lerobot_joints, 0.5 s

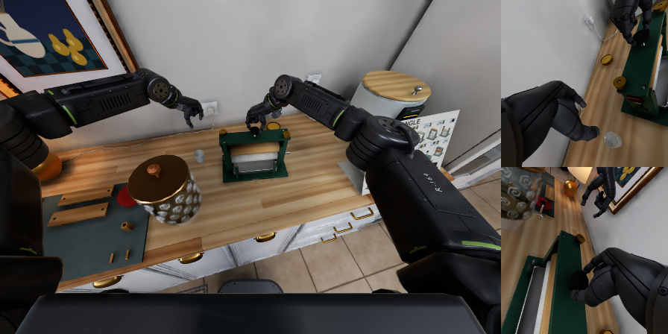R joints 82 15 -83 51 103 -58 -37, 653 -17 232, -2 2 -100, 40 92 1, 17, tips 14 18 104, 14 59 106, 6 38 53, -9 36 47, -19 35 43. L joints 99 43 -107 78 93 -44 8, 656 207 266, 1 1 -100, -88 47 0, 26, tips 13 -12 105, 12 -66 105, 5 -37 62, -9 -34 55, -18 -33 50. Torso joints 913. Base. Head 0 52. Camera 132 1 661, 61 0 -79, 0 -100 0
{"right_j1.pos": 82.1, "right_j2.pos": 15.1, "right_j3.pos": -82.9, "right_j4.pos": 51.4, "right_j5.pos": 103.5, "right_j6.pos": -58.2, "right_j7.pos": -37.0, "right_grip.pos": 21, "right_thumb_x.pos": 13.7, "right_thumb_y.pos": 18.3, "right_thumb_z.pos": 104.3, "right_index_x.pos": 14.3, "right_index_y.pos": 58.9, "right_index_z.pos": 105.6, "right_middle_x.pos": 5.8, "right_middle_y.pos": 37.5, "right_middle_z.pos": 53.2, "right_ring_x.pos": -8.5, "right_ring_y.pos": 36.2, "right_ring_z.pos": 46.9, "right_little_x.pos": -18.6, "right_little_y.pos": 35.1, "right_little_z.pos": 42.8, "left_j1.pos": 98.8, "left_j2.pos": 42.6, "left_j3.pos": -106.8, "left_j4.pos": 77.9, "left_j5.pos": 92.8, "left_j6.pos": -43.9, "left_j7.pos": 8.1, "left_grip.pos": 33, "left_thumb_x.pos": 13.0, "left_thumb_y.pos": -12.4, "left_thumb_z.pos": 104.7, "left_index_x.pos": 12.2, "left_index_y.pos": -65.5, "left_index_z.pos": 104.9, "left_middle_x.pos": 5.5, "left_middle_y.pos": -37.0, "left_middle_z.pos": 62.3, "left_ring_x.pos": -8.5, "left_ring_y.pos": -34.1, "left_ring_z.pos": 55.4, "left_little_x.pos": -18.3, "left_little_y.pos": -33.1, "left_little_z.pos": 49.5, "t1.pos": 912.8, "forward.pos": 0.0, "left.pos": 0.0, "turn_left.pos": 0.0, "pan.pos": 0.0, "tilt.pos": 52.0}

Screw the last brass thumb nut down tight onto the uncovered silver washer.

{"right_j1.pos": 88.8, "right_j2.pos": 19.0, "right_j3.pos": -97.2, "right_j4.pos": 71.5, "right_j5.pos": 71.5, "right_j6.pos": -50.8, "right_j7.pos": 36.8, "right_grip.pos": 3, "right_thumb_x.pos": 17.2, "right_thumb_y.pos": 42.2, "right_thumb_z.pos": 97.2, "right_index_x.pos": 16.4, "right_index_y.pos": 35.0, "right_index_z.pos": 97.3, "right_middle_x.pos": 5.8, "right_middle_y.pos": 37.6, "right_middle_z.pos": 53.8, "right_ring_x.pos": -8.7, "right_ring_y.pos": 35.7, "right_ring_z.pos": 47.3, "right_little_x.pos": -18.3, "right_little_y.pos": 35.0, "right_little_z.pos": 42.8, "left_j1.pos": 98.7, "left_j2.pos": 42.5, "left_j3.pos": -106.7, "left_j4.pos": 77.7, "left_j5.pos": 93.0, "left_j6.pos": -43.9, "left_j7.pos": 7.8, "left_grip.pos": 33, "left_thumb_x.pos": 13.3, "left_thumb_y.pos": -12.2, "left_thumb_z.pos": 104.7, "left_index_x.pos": 12.2, "left_index_y.pos": -65.6, "left_index_z.pos": 104.9, "left_middle_x.pos": 5.5, "left_middle_y.pos": -36.8, "left_middle_z.pos": 61.5, "left_ring_x.pos": -8.6, "left_ring_y.pos": -34.0, "left_ring_z.pos": 54.9, "left_little_x.pos": -18.4, "left_little_y.pos": -33.2, "left_little_z.pos": 49.0, "t1.pos": 912.7, "forward.pos": 0.1, "left.pos": 0.0, "turn_left.pos": 0.0, "pan.pos": 0.0, "tilt.pos": 52.0}
